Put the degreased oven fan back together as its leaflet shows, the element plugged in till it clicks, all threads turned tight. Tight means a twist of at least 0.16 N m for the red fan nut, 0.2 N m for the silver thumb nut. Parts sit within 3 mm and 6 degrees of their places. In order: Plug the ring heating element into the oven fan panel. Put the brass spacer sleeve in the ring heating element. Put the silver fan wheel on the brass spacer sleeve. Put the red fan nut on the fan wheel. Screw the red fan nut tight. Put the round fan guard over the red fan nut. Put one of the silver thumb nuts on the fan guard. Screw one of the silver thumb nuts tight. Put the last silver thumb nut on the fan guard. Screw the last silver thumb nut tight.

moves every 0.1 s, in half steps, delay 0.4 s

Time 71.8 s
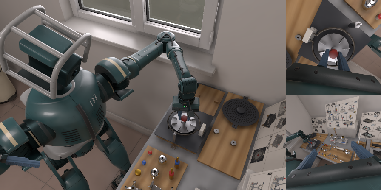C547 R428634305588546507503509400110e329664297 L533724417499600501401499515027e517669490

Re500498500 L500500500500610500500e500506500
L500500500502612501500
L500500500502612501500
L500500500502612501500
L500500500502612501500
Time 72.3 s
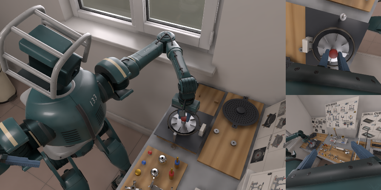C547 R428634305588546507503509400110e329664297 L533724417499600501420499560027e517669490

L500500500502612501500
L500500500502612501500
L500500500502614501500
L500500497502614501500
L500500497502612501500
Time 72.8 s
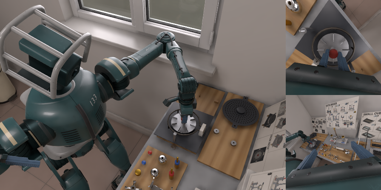C547 R428634305588546507503509400110e329664297 L533724417500600500510500600027e517669490

L500500497502612501500
Re500498500 L500500497500612500500e500506500
L500500497499612502500
L500500497499614502500
L498500499499614502500
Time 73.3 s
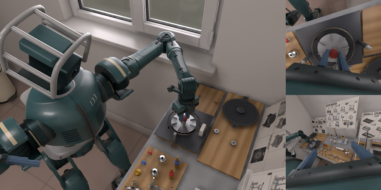C547 R428634305588546507503509400110e329664297 L533724417499600501590500543027e517669490

L498500499499612502500
L498500499500612503500
L498500499502612501500
L498500499502612501500
L498500499502614501500
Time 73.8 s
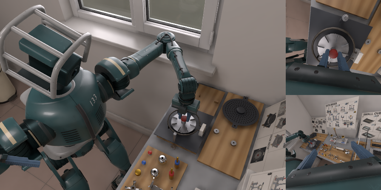C547 R428634305588546507503509400110e329664297 L533724417500600501583501444027e517669490

L498500499500614503500
L498500499502612501500
Re500498500 L498500499502612501500e501506498
L498500499502612501500
L498500499502612501500
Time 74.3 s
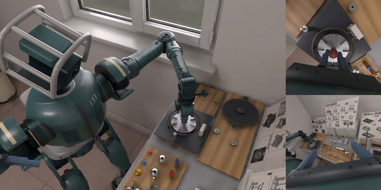C547 R428634305588546507503509400110e329664297 L533724417500600500495500400027e517669490

L498500499500596500500
L498500499500554500500
hold
L498500499500502500500
hold
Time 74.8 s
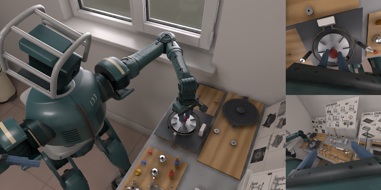C547 R428634305588546507503509400110e329664297 L533724417499600501413500451027e517669490

L498500499500500500510
L498500499500500500509
hold
hold
L500500503500482500500
L502500501500440500500
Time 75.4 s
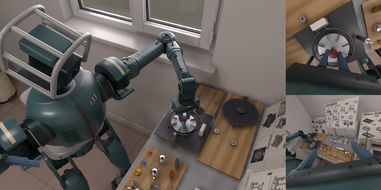C547 R428634305588546507503509400110e329664297 L533724417499600501406500465030e517669490

L500500500500404500500
L500500500500390500500
L500500500500388500500
L500500500500388497500
L500500500500388497500
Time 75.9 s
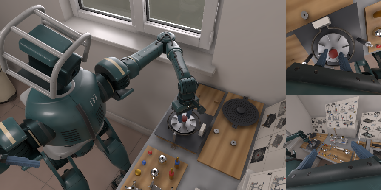C547 R428634305588546507503509400110e329664297 L533724417499600501414500448036e517669490

L500500500500388500500
L500500500500388500500
L500500500500388500500
L500500500500388500500
L500500500500386500500
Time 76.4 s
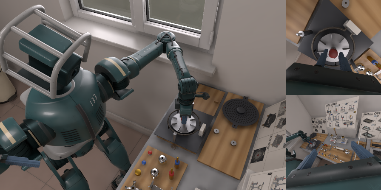C547 R428634305588546507503509400110e329664297 L533724417500600501499501400036e517669490

L500500500501388498500e500504500
L500500500501388498500
L500500500498388499500
L500500500498388499500
L500500500500388500500
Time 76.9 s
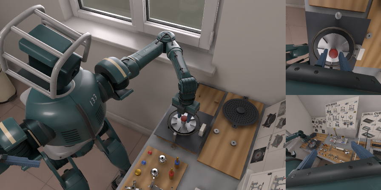C547 R428634305588546507503509400110e329664297 L533724417499600501585501448036e517668490

L500500500500388500500
L500500500500388500500
L500500500500388500500
L500500500500388500500
Re500498500 L500500500500388500500e500506500
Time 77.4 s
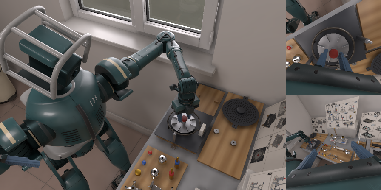C547 R428634305588546507503509400110e330664296 L533724417499600501589500546036e517669490

L500500500501388498500
L501500498500388497500
L498500499498388499500
L500500500500386500500
L500500500500388500500
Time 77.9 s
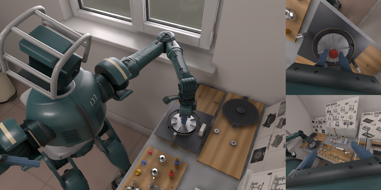C547 R428634305588547507503509400110e329664297 L533724417499600501507499600036e517669490

L500500500500388500500
L499500502498404499500
L500500500500446500500
L500500500
hold
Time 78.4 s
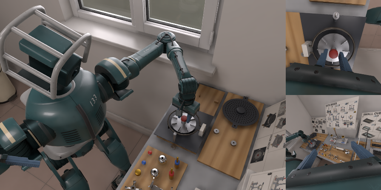C547 R428634305588546507503509400110e329664297 L533724417499600501418499557036e517669490

L500500500501500498482
hold
hold
hold
L500500500499518502500
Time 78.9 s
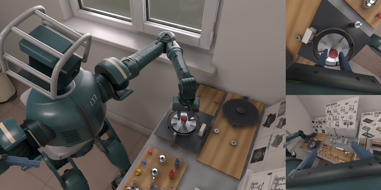C547 R428634305588546507503509400110e329664297 L533724417499600501401498516036e517669490

L500500500499560502500
L500500500500596500500
L500500500500610500500
L500500500499612502500
Re500498500 L500500500502612501500e500506500
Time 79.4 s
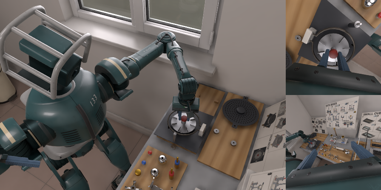C547 R428634305588546507503509400110e329664297 L533724417499600501402499521027e517669490

L500500500502612501500
L500500500502612501500
L500500500502612501500
L501500498502612501500
L501500498502614501500
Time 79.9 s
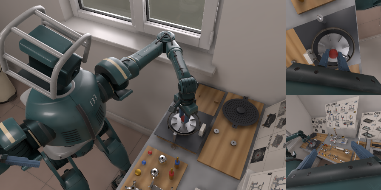C547 R428634305588546507503509400110e329664297 L533724417499600501460499592027e517669490

L501500498502614501500
L500500497500612500500
L500500497500612500500
L500500497499612502500
L500500497499612502500
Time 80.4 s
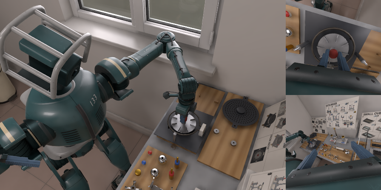C547 R428634305588546507503509400110e329664297 L533724417499600501558500581027e517669490

L500500497500612500500
Re500498500 L500500497499614502500e501506498
L498500499500614503500
L497500497502612501500
L497500497502612501500
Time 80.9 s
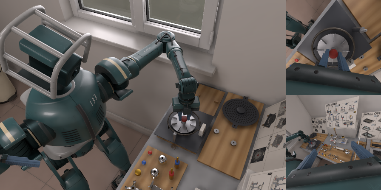C547 R428634305588546507503509400110e329664297 L533724418499600501600501493027e517668490

L497500497500614503500
L497500497500614503500
L498500499500612503500
L498500499500612503500
L498500499502612501500
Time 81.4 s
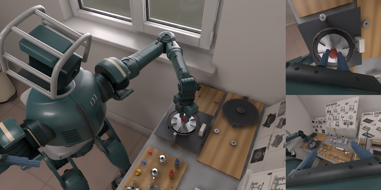C547 R428634305588546507503509400110e329664297 L533724417500600501545501411027e517669490

L497500500500612500500
L497500500500612500500
L497500500502596501500
L497500500502554501500
hold
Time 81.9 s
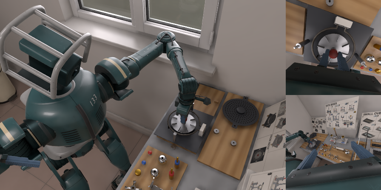C547 R428634305588546507503509400110e329664297 L533725417499600501447500415027e517669490

L497500500500502500500
hold
hold
L497500500502500501510
L497500500500500500509
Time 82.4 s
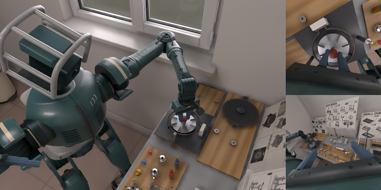C547 R428634305588546507503509400110e329664297 L533725417499600501406500465027e517668490

L500500500
L502500501500498500500
L502500501500482500500
L500500500500440500500
L500500500500404500500
L500500500500390500500
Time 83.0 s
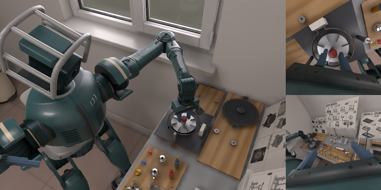C547 R428634305588546507503509400110e329664297 L532725417500600500406500466036e517668490

L500500500500388500500
L500500500500388500500
L500500500501388498500
L500500500501388498500
L500500500500388500500
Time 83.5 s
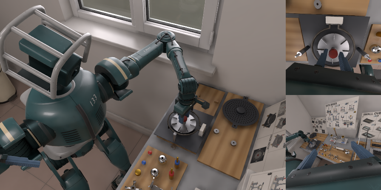C547 R428634305588546507503509400110e329664297 L533725417499600501441500419036e517668490

L500500500498388499500
L500500500501388498500
L500500500500388500500
L500500500500388500500
L500500500500388500500
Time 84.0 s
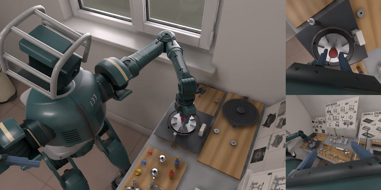C547 R428634305588546507503509400110e329664297 L533725417499600501539501408036e517668490

L500500500501388498500e502506501
L500500500500388497500
L500500500498388499500
L500500500500388500500
L500500500500388500500
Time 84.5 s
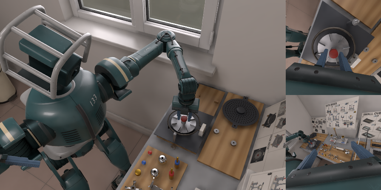C547 R428634305588546507503509400110e329664297 L533725417499600501599501486036e517667490

L500500500500388500500
L500500500500388500500
L500500500500388500500
L500500500500388497500
L500500500500386497500
